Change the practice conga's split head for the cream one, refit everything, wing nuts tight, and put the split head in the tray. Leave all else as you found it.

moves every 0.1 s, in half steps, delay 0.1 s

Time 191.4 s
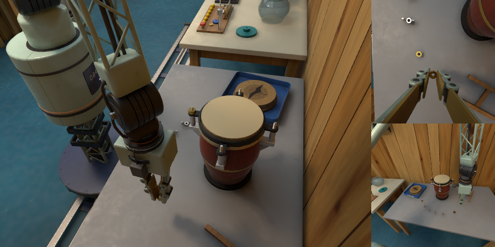C546 R468664347501600499597499474019e440471384

R518366505503452501500
R520366506503454501500
R527368509501454502500
R540374510502452503500
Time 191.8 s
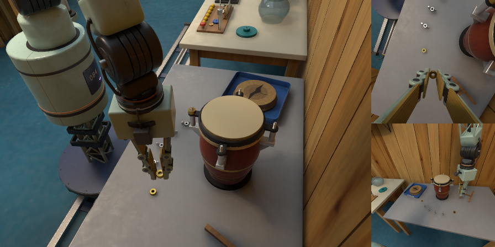C546 R472636348501600499600499508019e432453399

R565390516502452503500
R589412524503452501500
R613444533503452501500
R627472536502452499500
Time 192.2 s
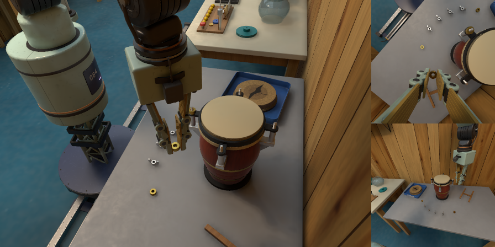C546 R489617353500600500591501541019e434447411

R634494536502454499500
R634500536501454497500
R634502536500452496500
R635502538501452494500
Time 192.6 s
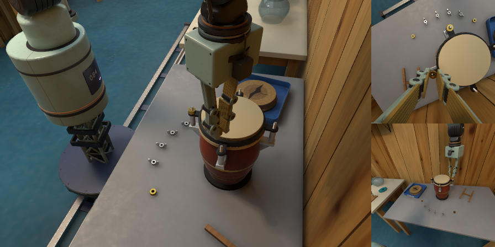C546 R516616360498600500573502569019e449453416

R632504537501452494500
R627504536501454497500
R615504532500460496500
R600504527500466496500
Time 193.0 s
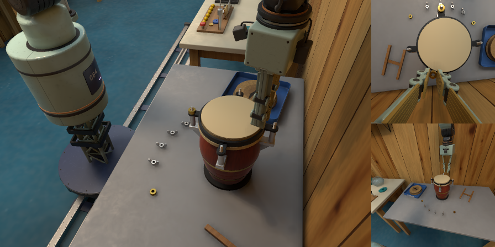C546 R541616367498600500547501588019e463462420

R575510521501472494500
R553514516502478496500
R528512506
R511506502501496497500
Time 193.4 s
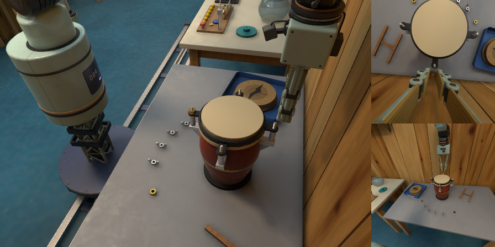C546 R553618370499600500533500594019e470468421

hold
hold
R489506505
R477512508
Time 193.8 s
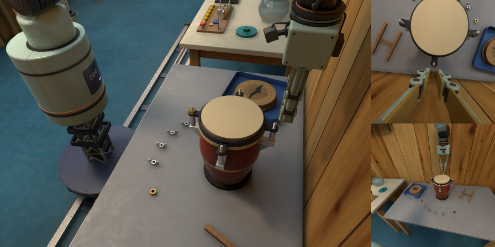C546 R553619371500600500533500594019e469467421

R473512510499500498500
R479510508
R487516506
R496524500
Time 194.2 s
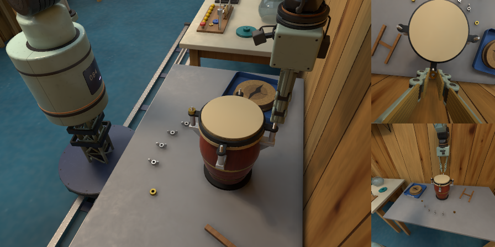C546 R548621373501600500533500594019e467465422

R500526500
R500520500
hold
R500502500
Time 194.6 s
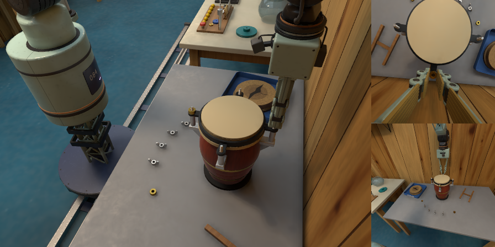C546 R548626373500600500533500594019e469467421

hold
hold
R500510500
R500520500
R500522500
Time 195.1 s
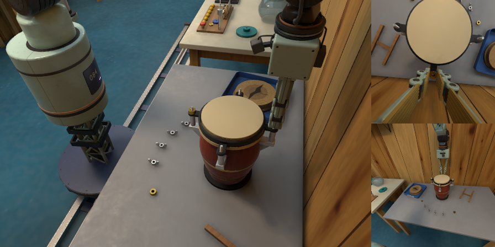C546 R548627373500600500533500594019e470468420

R500516500
hold
hold
hold
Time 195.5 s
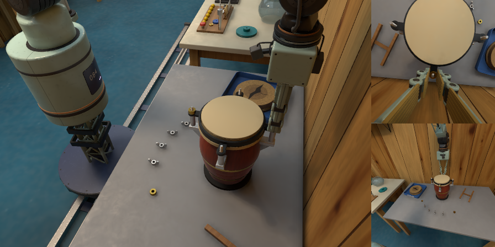C546 R548629373500600500533500594019e470469420

R500502500500500500516
hold
hold
hold
hold
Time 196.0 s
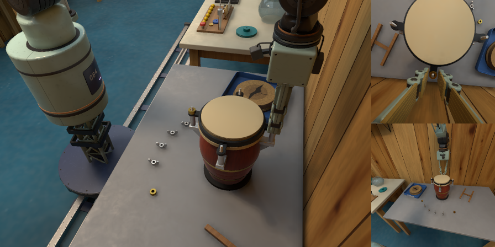C546 R548630373500600500533500594036e470469420

hold
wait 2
R497462499500502500500
R487430499500504500504
R447420495500508500500
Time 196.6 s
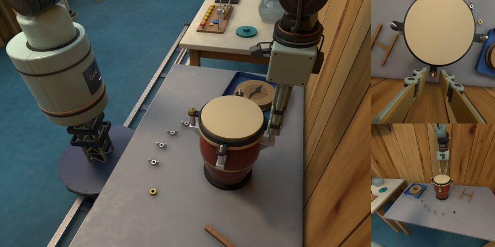C546 R547623373501600500534500594036e467465421

R405444489500514500500
R374472485501516502500
R364488484501516502500
R362502483502516503500
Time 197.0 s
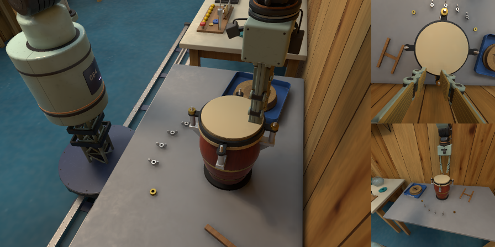C546 R528615370502600499542500591040e451452422

R360500485502516503500
R357498484500516504500
R360500485500516504500
R360502485500516504500
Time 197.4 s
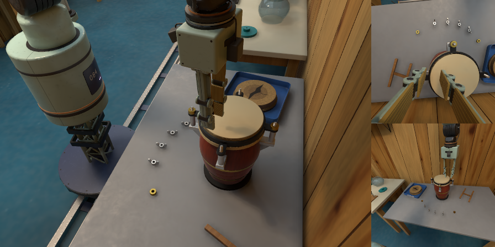C546 R499615367502600499553499585040e435443420

R360506485502516506500
R368528486502516506500
R384558486500516504500
R416598491500516504500
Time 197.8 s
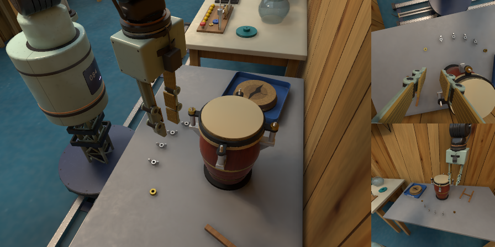C546 R469620363503600500563499578040e423439415

R449624494500516504500
R472638497499516506500
R479640497499516506500
R483638499499516503500
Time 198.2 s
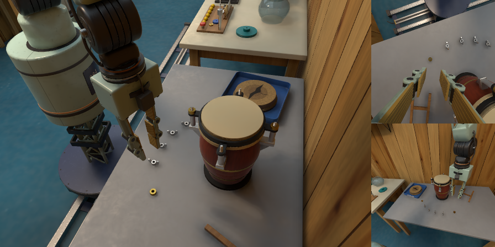C546 R461647362501600500572499570040e432454398

R485636498498516501500
R486622500498514501500
R491604501497512499500
R496582500497508499500
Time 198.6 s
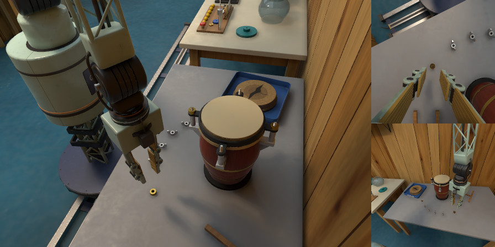C546 R458670362500600501578500563040e441473383

R498560501497504499500
R500534500
hold
hold
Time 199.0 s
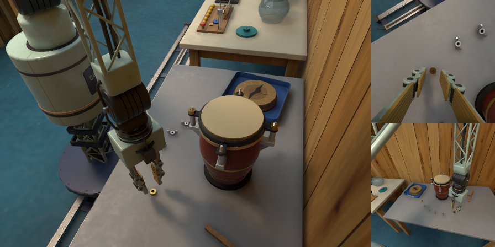C546 R458681362500600500580500560040e445480379

hold
R500528500
R500550500
R500556500
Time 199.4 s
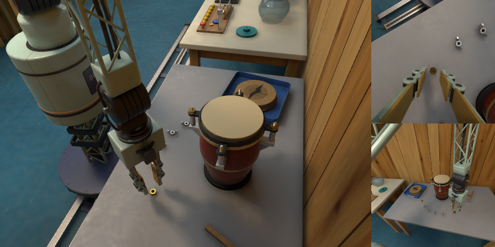C546 R458686362500600500580500561040e447485377

R500536500
R500518500
hold
hold
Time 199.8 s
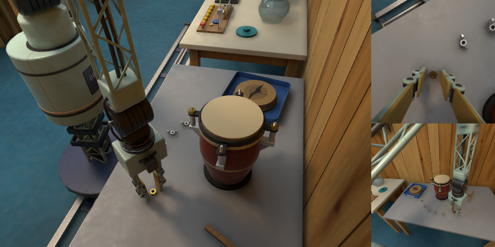C546 R458691362500600500580500561040e448489374

R500500500500500500472
R500500500
hold
hold
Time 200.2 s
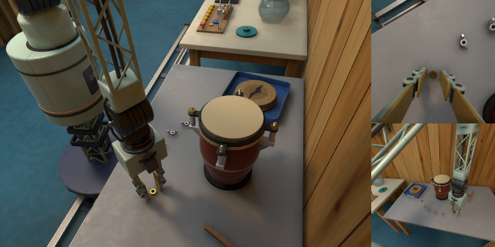C546 R458691362500600500580500560034e448489374

hold
hold
hold
hold
R500464500500506500500
